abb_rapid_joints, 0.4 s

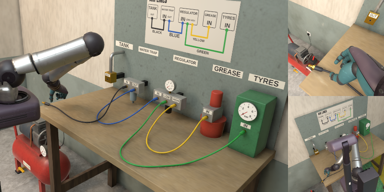R joints 22 70 59 133 26 -44 -44, 363 272 53, -14 40 -90, 94 33 0, 15, tips 15 26 124, 15 69 125, 7 43 74, -10 40 66, -22 39 59. Torso joints 705. Base. Camera -236 -1184 684, 61 70 -36, 77 -64 6
MoveAbsJ [22.4,69.7,58.8,133.2,26.4,-44.1,-44.0], vmax, fine, tool0;
g_MoveTo 15.5;
Set_thumb [14.5,25.5,124.0];
Set_index [14.9,69.0,125.5];
Set_middle [6.6,43.0,74.1];
Set_ring [-9.8,40.0,66.1];
Set_little [-21.6,39.0,59.2];
Set_torso [705.3];
Set_base [0.0,0.0,0.0];

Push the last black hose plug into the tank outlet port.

MoveAbsJ [13.6,74.3,58.1,129.6,26.0,-47.0,-44.5], vmax, fine, tool0;
g_MoveTo 15.8;
Set_thumb [14.0,25.4,124.0];
Set_index [15.1,69.0,125.1];
Set_middle [6.5,43.1,74.4];
Set_ring [-9.8,40.0,66.3];
Set_little [-21.4,39.5,59.1];
Set_base [-0.2,0.0,0.0];
